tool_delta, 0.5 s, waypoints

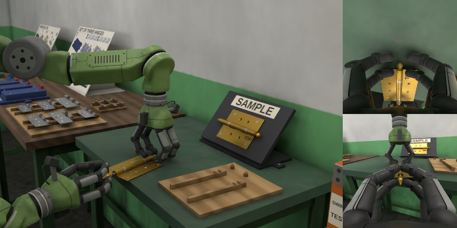R -160 393 869, 66 -9 75, 75 0 -66, 0, tips 18 -5 146, 18 8 146, -18 13 146, -18 -11 146. L -43 414 1000, -1 100 -1, 75 0 -66, 22, tips 18 19 131, 18 -19 130, -18 -19 131, -18 19 131. Base. Camera 415, 0 28 96, 100 0 0

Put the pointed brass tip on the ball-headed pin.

R501501500500498500500t500503499i500497499m500496499r500505498 L483499500499498500498t500500500i500500501m500501500r500499500 B500500500
